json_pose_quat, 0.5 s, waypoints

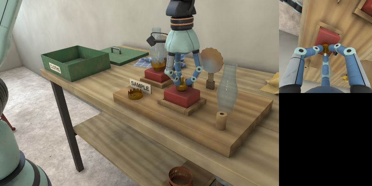R 459 -100 116, 0 0 -100, 100 3 0, 19, tips 0 -16 144, 16 9 145, -16 10 145. Base. Camera 47 -516 370, 48 76 -44, 82 -56 -8
{"arm": {"position": [0.459, -0.100, 0.116], "rotation": [0.001, 0.698, 0.716, 0.000], "gripper": 0.019, "thumb": [0.000, -0.016, 0.144], "index": [0.016, 0.009, 0.145], "middle": [-0.016, 0.010, 0.145]}, "base": [0.000, 0.000, 0.000]}

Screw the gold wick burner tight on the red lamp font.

{"arm": {"position": [0.458, -0.101, 0.113], "rotation": [0.000, 0.968, 0.250, 0.000], "gripper": 0.004, "thumb": [0.000, 0.003, 0.133], "index": [-0.011, -0.006, 0.125], "middle": [0.010, -0.005, 0.126]}}
